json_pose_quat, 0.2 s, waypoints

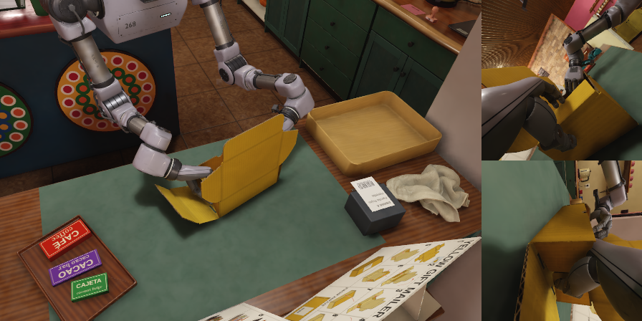R 545 -102 19, 72 8 -69, 0 99 11, 0, tips 13 38 124, 21 53 125, 5 51 125, -11 50 121, -29 51 109. L 535 96 78, 26 -54 -80, -1 83 -56, 63, tips 14 -8 125, 24 -86 125, 5 -86 125, -14 -84 122, -36 -83 110. Base. Camera 1093 -499 888, -51 47 -72, 63 77 5
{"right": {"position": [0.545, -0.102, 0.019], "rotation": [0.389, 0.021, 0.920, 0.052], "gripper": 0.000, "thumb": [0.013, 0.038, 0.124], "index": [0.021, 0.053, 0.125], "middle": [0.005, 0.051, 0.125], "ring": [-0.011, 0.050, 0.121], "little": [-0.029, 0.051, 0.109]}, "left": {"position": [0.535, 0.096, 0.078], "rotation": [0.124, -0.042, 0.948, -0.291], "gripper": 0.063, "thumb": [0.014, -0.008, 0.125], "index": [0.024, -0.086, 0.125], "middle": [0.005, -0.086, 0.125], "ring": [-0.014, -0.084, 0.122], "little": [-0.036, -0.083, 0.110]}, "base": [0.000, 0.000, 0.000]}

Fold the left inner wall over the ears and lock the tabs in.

{"right": {"position": [0.541, -0.101, 0.007], "rotation": [0.391, 0.019, 0.919, 0.052], "thumb": [0.017, 0.052, 0.119], "index": [0.021, 0.046, 0.123], "middle": [0.005, 0.046, 0.123], "ring": [-0.011, 0.049, 0.121]}, "left": {"position": [0.533, 0.095, 0.076], "rotation": [0.122, -0.042, 0.949, -0.287], "gripper": 0.047, "thumb": [0.016, -0.012, 0.125], "index": [0.024, -0.083, 0.125], "ring": [-0.014, -0.083, 0.122], "little": [-0.036, -0.082, 0.110]}}
